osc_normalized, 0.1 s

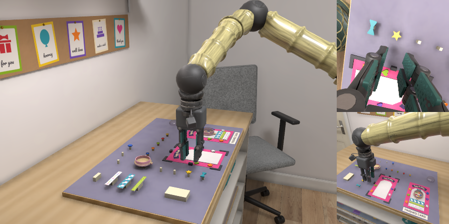R 636 133 75, -1 0 -100, 100 -1 -1, 29. Camera 395 978 498, 33 -89 -31, -94 -35 -1

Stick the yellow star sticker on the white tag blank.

[-0.011, 0.041, -0.017, 0.000, 0.000, 0.000, 0.49]
